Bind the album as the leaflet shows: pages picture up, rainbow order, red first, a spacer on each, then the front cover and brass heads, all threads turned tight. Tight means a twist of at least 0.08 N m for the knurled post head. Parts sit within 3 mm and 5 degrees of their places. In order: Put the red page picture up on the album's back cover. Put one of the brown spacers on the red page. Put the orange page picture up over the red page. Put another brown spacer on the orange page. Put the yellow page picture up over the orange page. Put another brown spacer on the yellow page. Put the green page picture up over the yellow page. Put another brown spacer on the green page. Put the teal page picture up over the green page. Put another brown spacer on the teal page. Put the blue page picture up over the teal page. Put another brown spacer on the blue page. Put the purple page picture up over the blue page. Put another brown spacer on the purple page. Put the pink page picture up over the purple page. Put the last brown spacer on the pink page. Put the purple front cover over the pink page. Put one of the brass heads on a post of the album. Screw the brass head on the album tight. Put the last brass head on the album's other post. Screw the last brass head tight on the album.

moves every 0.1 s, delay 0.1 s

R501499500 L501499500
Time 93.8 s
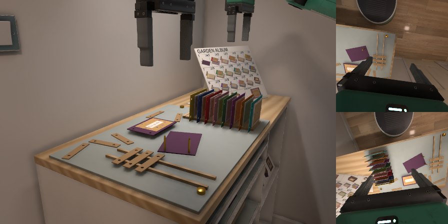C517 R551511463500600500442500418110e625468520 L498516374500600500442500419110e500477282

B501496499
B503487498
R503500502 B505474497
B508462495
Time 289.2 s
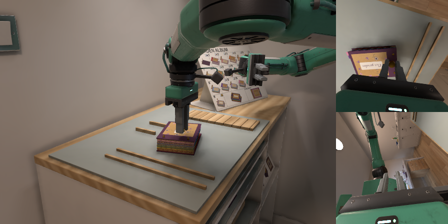C517 R576537466496500400500600500022e657541571 L509569426500600500451500413018e520493336

L509507496
L504506499
L501504500
L501503500
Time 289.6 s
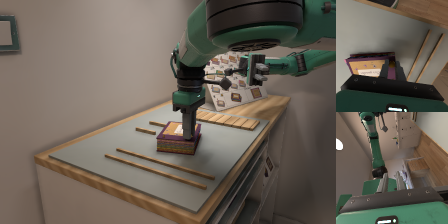C517 R576537466496500400500600500022e657541571 L513573424500600500451500413018e521495334

hold
hold
hold
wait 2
L501500501500522500500e498496504
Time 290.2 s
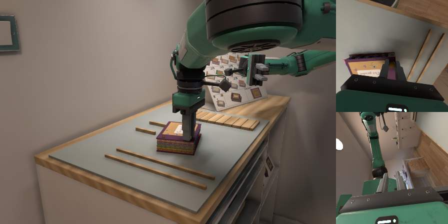C517 R576537466496500400500600500022e657541571 L512573424500600500451500413018e521495334

L501500501500544500500
L500500501500551500500
L501500501500551500500e499499502
L501500501500551500500
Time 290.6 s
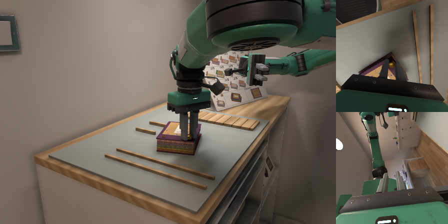C517 R576537465496500400500600500022e657541571 L512573424500600500410500456018e521494334

L501500501500552500500
L501500501500552500500e498499503
L502500501500551500500
L502500501500552500500e498497504
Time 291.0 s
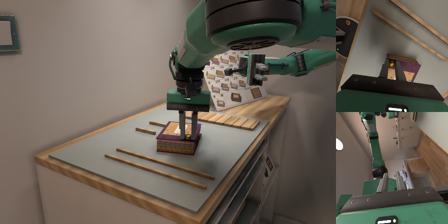C517 R576536465496500400500600500022e657541571 L512573424500600500405500531018e521494334

L502500501500552500500
L502500501500552500500
L503500501500552500500e499499501
L503500501500552500500
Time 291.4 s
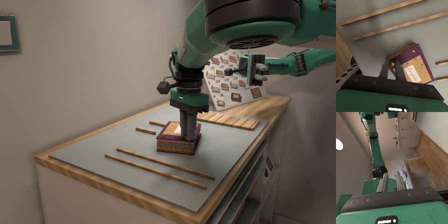C517 R576537465496500400500600500022e657541571 L512573424500600500454500589018e521494334

L503500501500552500500
L503500500500552500500e499498502
L503499500500552499500
L503499500499552499500
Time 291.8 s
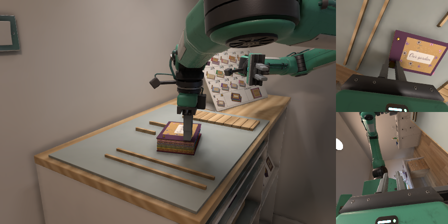C517 R576536466496500400500600500022e657541571 L512573424500600500530500595018e521493334

L502499500500551500500e499500502
L502499500500551500500
L502499499500547500500e499498502
L501499499500529500500
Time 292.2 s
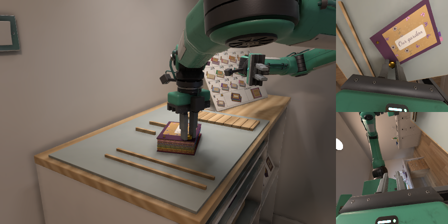C517 R576537466496500400500600500022e657541571 L512573424500600500588500547018e521493335

L501499499500511500500
L501499500
hold
hold
hold
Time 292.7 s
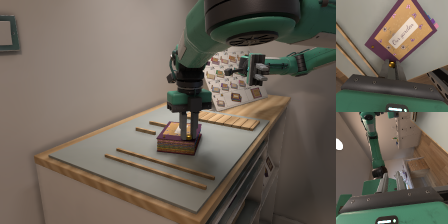C517 R576537466496500400500600500022e657541571 L512573424500600500595500531018e521493335

hold
L501499500500500500510
L501499500500500500509
hold
L501499500500485500500
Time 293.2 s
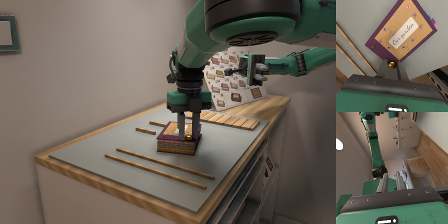C517 R576537465496500400500600500022e657541571 L512574424500600500595500531027e521493335

L502499500500463500500
L502499500500450501500e499499502
L501499500500446501500
L501498500500445500500
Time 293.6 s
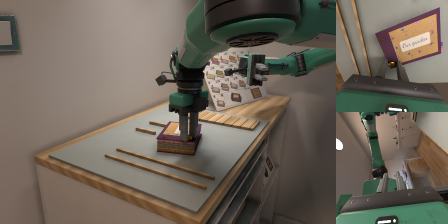C517 R576537465496500400500600500022e657541571 L512574424500600500563500578027e521493334

L501499500500446500500e499499501
L501499500500446500500
L502499501500445500500
L502499500500445500500e498499504
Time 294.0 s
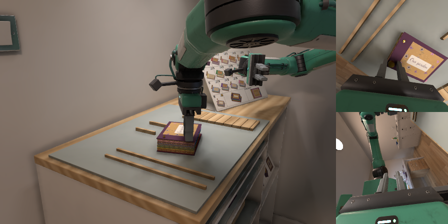C517 R576537466496500400500600500022e657541571 L512574424500600500485500599027e521494334

L501499500500446500500
L501499500500446500500
L501499500500445500500e499499502
L501498500500446501500
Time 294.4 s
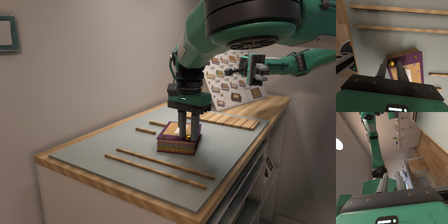C517 R576537465496500400500600500022e657541571 L512574424500600501417500556027e521494334

L502499500500446501500
L502499500500446500500
L501499500500445500500e498499504
L501499500500446500500
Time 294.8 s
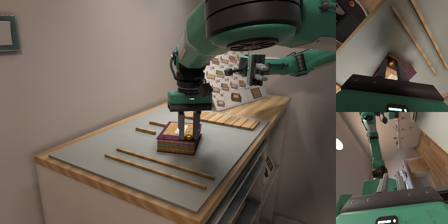C517 R576536465496500400500600500022e657541571 L512574424499600500403500476027e521494334

L501499500500446500500
L502499500500445500500e499499501
L501498500501445500500
L501498500501446500500
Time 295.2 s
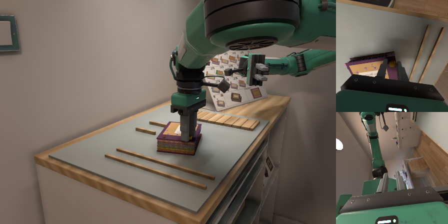C517 R576537465496500400500600500022e657541571 L512574424500600500452500412027e521494334

L502499500500446500500e499499501
L502499500500446500500
L501499501500445501500
L501499500500445501500e498499504
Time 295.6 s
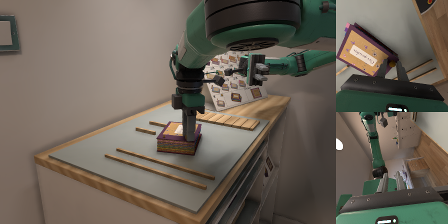C517 R576537466496500400500600500022e657541571 L512573424500600500532500405027e521494334

L501499500500446500500
L501499500500460500500
L502500500500482500500
hold
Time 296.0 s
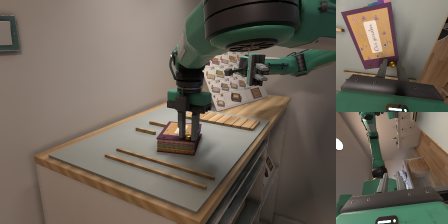C517 R576537466496500400500600500022e657541571 L512574424500600500584500446027e521495334

hold
L501498500500500500485
hold
hold
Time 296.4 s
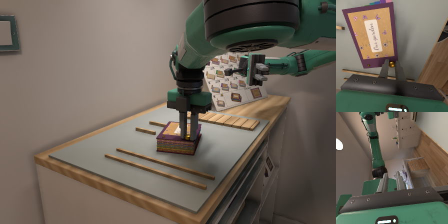C517 R576537465496500400500600500022e657541571 L512574424500600500585500447018e521495334

hold
L501499500500506501492
L502499500500526500500
L502499499500545500500e500497500
L502499499500553500500
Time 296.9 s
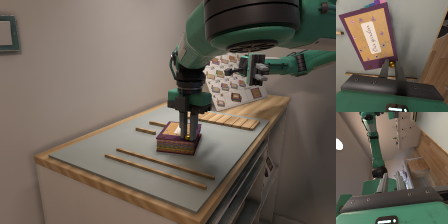C517 R576536465496500400500600500022e657541571 L512574424500600500574500433018e521495334

L503499499500554500500
L502499500500554500500e499498502
L502499500499555500500
L502499500499555500500
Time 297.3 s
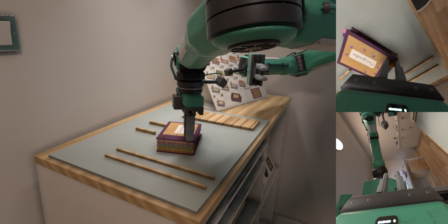C517 R576536465496500400500600500022e657541571 L512574424499600501502501400018e521494334

L502499500500554500500
L501499500500554500500e499497503
L501499500499554500500
L502499501499554500500
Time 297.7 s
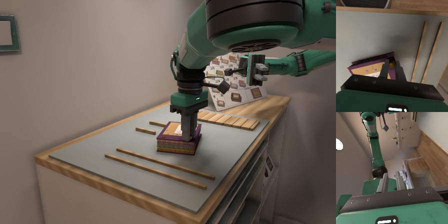C517 R576537465496500400500600500022e657541571 L512574424499600501427500431018e521494334

L502499501500555500500
L501499500500555500500e499498502
L501499500500554500500
L501499500500555500500
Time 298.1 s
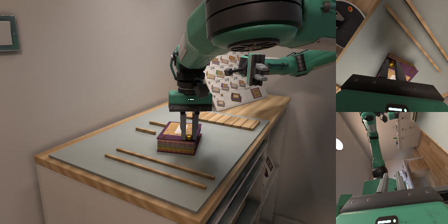C517 R576536465496500400500600500022e657541571 L513574424500600501400500507018e521494334

L502499500500554500500e499499502
L502499500500554500500
L502499500499555500500
L502499500499555500500e498497503
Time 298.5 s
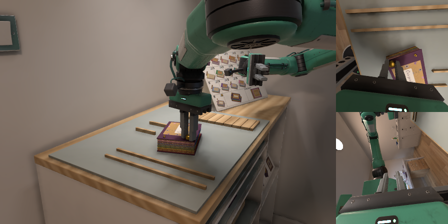C517 R576537466496500400500600500022e657541571 L512574424500600501438499578018e521494334

L502499500500555500500
L502499500500554500500
L502499500500554500500e498498504
L502499499500554500500
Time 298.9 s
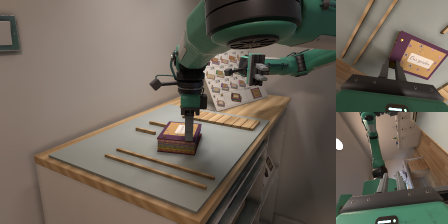C517 R576537466496500400500600500022e657541571 L513574424500600500516500599018e521494334

L501499499500555500500
L501499500499554500500e498499504
L501499500499549500500
L501499500500529500500
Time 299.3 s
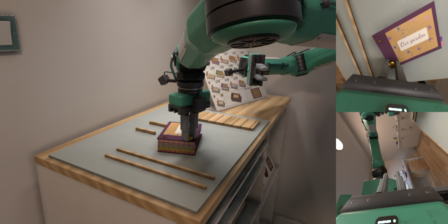C517 R576537465496500400500600500022e657541571 L513574424500600500584500555018e521493334

L501499500500510500500
hold
hold
L501499500500500500510
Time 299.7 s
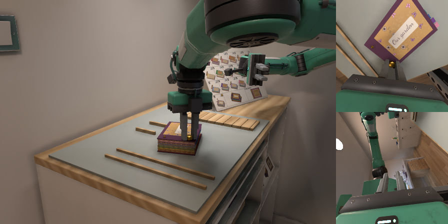C517 R576536466496500400500600500022e657541571 L513574424500600500595500531018e521493334

L501499500500500500509
hold
hold
L501498500500494501500
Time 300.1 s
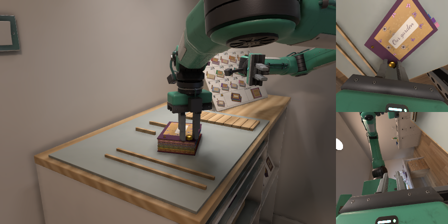C517 R576537465496500400500600500022e657541571 L513574424500600500595500531027e521493334

L501498500500474501500e499498502
L502499500500455500500
L501499500500447500500
L501499500500446500500e499499501
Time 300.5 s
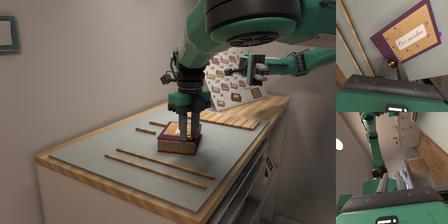C517 R576537465496500400500600500022e657541571 L513574424500600500578500563027e521493334

L501499500500445500500
L502499500500446501500
L502499500500446501500e499499502
L501499500500446500500
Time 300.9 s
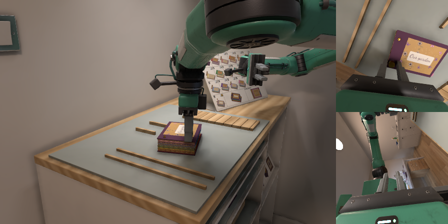C517 R576537466496500400500600500022e657541571 L513574424500600500506500600027e521494334

L501499500500446500500
L501499500500446500500e499500502
L502499500500446500500
L501498500500446501500
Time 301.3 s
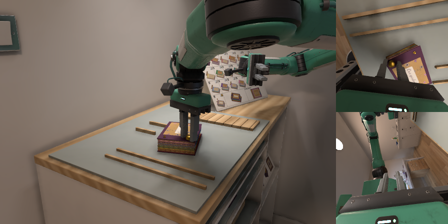C517 R576537466496500400500600500022e657541571 L513574424500600500430500572027e521494334

L501499500500446501500e499499501
L502499500500446500500
L502499500500445500500
L501499500500445500500e499499501
